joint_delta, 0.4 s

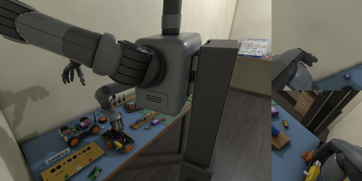R joints 38 28 -63 99 83 -93 -98, 355 -12 54, 0 3 -100, -97 24 0, 57, tips 16 9 123, 27 82 125, 6 83 125, -14 43 57. L joints 107 52 -100 96 -105 59 -106, 587 29 327, 0 0 -100, -100 0 0, 96, tips 17 13 122, 29 -106 123, 6 -107 125, -18 -107 121. Torso joints 786. Base. Camera -131 533 632, 48 -77 -42, -86 -51 -4

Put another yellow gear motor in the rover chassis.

R498499498495500501497508t500495500i501505500m500506500r500499501 L500500500500500500500500 B500500500
